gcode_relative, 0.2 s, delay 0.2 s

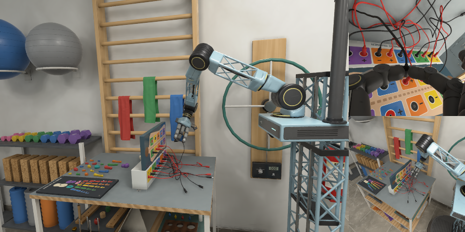R 679 -252 1002, 36 46 -81, -28 88 38, 4, tips 0 -16 158, 30 99 174, 0 12 161, -30 100 174. Camera 542 1211 1394, 10 -98 -15, -99 -10 -4

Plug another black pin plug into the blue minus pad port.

G91 G1 X16.8 Y-3.3 Z-11.6 A0.6 B-0.2 C-4.0 S0.0
M100 (thumb) 0.0 1.0 0.0
M100 (index) 0.0 -1.8 1.2
M100 (middle) 0.0 -2.0 -1.0
M100 (ring) 0.0 -1.3 0.6
